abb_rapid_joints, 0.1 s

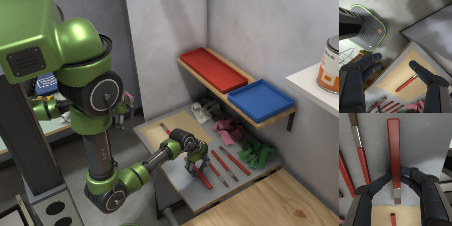R joints -16 -12 103 -11 -51 -162, 440 -138 926, 0 0 -100, -100 -3 -1, 16, tips 0 -15 145, 12 18 146, -12 18 146. L joints -14 -39 132 -33 -63 -123, 292 225 1002, 8 -1 -100, 83 56 6, 59, tips 0 39 145, 12 -38 147, -12 -38 147. Torso joints 816. Base. Camera -50 -884 1997, 35 68 -64, 86 -50 -7
T_ROB_R: MoveAbsJ [-15.5,-12.4,102.9,-11.2,-51.5,-162.1], vmax, fine, tool0;
T_ROB_R: g_MoveTo 16.0;
T_ROB_R: Set_thumb [0.0,-15.0,144.7];
T_ROB_R: Set_index [11.5,18.5,146.2];
T_ROB_R: Set_middle [-11.5,17.6,146.5];
T_ROB_L: MoveAbsJ [-14.3,-38.8,131.5,-33.3,-62.9,-123.3], vmax, fine, tool0;
T_ROB_L: g_MoveTo 59.2;
T_ROB_L: Set_thumb [0.0,38.7,145.3];
T_ROB_L: Set_index [11.5,-37.6,146.5];
T_ROB_L: Set_middle [-11.5,-37.6,146.5];
Set_torso [815.9];
Set_base [0.0,0.0,0.0];

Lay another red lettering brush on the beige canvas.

T_ROB_R: MoveAbsJ [-20.1,-12.1,106.6,-14.1,-55.7,-158.0], vmax, fine, tool0;
T_ROB_R: g_MoveTo 0.9;
T_ROB_R: Set_thumb [0.0,-5.2,140.7];
T_ROB_R: Set_index [11.5,11.0,143.6];
T_ROB_R: Set_middle [-11.5,9.0,143.7];
T_ROB_L: MoveAbsJ [-14.2,-38.8,131.5,-33.2,-62.8,-123.3], vmax, fine, tool0;
T_ROB_L: g_MoveTo 59.6;
T_ROB_L: Set_thumb [0.0,39.2,145.2];
T_ROB_L: Set_index [11.5,-38.0,146.5];
T_ROB_L: Set_middle [-11.5,-38.0,146.5];
Set_base [0.1,-0.1,0.0];
